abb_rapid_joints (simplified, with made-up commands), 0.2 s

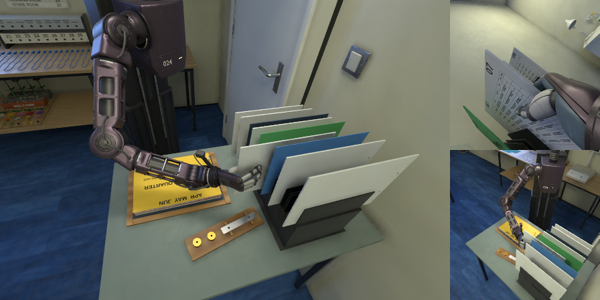R joints 25 39 -53 81 61 37 74, 566 -123 208, 46 85 24, 84 -51 18, 2, tips 12 31 105, 18 47 106, 3 45 106, -11 44 103, -23 46 92. Torso joints 738. Base. Camera 703 -518 660, -39 61 -70, 81 59 6
MoveAbsJ [24.8,38.6,-53.3,80.8,61.0,37.1,74.1], v10, fine, tool0;
g_MoveTo 2.2;
Set_thumb [12.4,31.4,105.0];
Set_index [18.3,47.0,106.4];
Set_middle [3.1,45.4,106.2];
Set_ring [-11.0,44.0,102.7];
Set_little [-23.4,45.6,92.1];
Set_torso [738.2];
Set_base [0.0,0.0,0.0];

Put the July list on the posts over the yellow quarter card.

MoveAbsJ [25.0,38.2,-53.4,80.5,60.9,37.0,74.1], v20, fine, tool0;
g_MoveTo 0.0;
Set_thumb [13.4,42.4,101.0];
Set_index [17.3,41.0,103.4];
Set_middle [3.1,43.3,104.2];
Set_ring [-10.9,41.4,102.5];
Set_little [-23.0,43.0,91.9];
Set_base [0.0,0.1,0.0];
